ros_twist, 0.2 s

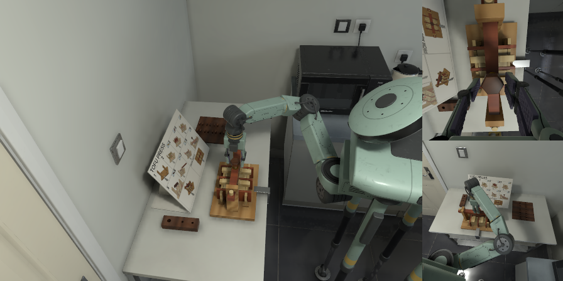R 636 -33 215, 0 0 -100, -99 -12 -1, 50. Base. Camera 368 864 1227, 28 -67 -69, -94 -32 -7

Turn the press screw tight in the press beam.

twist: {linear: {x: 0.000, y: 0.000, z: 0.000}, angular: {x: 0.01, y: 0.00, z: 2.10}}
gripper: {position: 0.050}
cmd_vel: {linear: {x: 0.000, y: 0.000}, angular: {z: 0.00}}
